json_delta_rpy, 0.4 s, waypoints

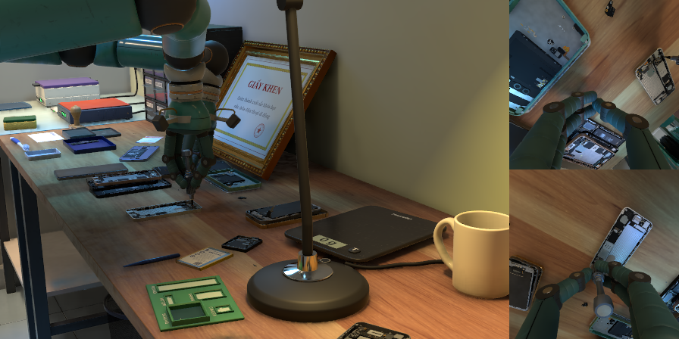R 508 -101 63, 1 0 -100, -52 86 0, 3, tips 0 -10 145, 12 9 146, -12 12 145. L 563 42 38, -28 -12 -95, -70 -65 29, 0, tips 0 6 145, 12 -4 146, -12 -3 146. Base. Camera 71 -1256 391, 43 87 -25, 90 -45 -2

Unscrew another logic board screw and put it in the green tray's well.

{"right": {"position": {"x": 1.8, "y": -0.9, "z": -2.0}, "rotation": {"roll": -0.4, "pitch": 0.1, "yaw": 36.6}, "grip": 0.00, "thumb": {"thumb_x": 0.0, "thumb_y": 20.9, "thumb_z": -11.0}, "index": {"index_x": 0.0, "index_y": -10.6, "index_z": -4.8}, "middle": {"middle_x": 0.0, "middle_y": -21.7, "middle_z": -10.7}}, "left": {"position": {"x": 0.2, "y": 0.4, "z": -0.1}, "rotation": {"roll": -0.1, "pitch": 0.4, "yaw": 0.2}, "thumb": {"thumb_x": 0.0, "thumb_y": -1.8, "thumb_z": -0.7}, "index": {"index_x": 0.0, "index_y": 1.5, "index_z": -0.8}, "middle": {"middle_x": 0.0, "middle_y": 1.6, "middle_z": -0.5}}, "base": {"forward": -0.7, "left": 0.4, "turn_left": 0.0}}
